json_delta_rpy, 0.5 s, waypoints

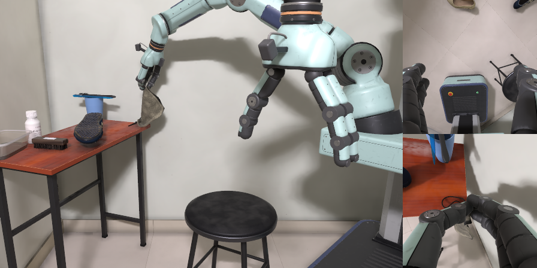R 255 -1012 769, 0 -51 -86, -94 -30 18, 0, tips 0 -5 177, 15 3 178, -15 13 179. L 638 -90 803, 0 0 -100, 0 -100 0, 152, tips 0 92 177, 15 -91 178, -15 -91 178. Camera 1125 185 956, -69 -68 -26, -70 71 1

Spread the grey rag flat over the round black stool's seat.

{"right": {"position": {"x": 29.9, "y": 92.6, "z": 4.0}, "rotation": {"roll": 0.4, "pitch": 0.1, "yaw": -6.6}, "thumb": {"thumb_x": 0.0, "thumb_y": 24.1, "thumb_z": -13.0}, "index": {"index_x": 0.0, "index_y": -18.1, "index_z": -9.0}, "middle": {"middle_x": 0.0, "middle_y": -22.0, "middle_z": -10.0}}, "left": {"position": {"x": 0.2, "y": 0.2, "z": -0.3}, "rotation": {"roll": -0.1, "pitch": 0.0, "yaw": 0.0}}}
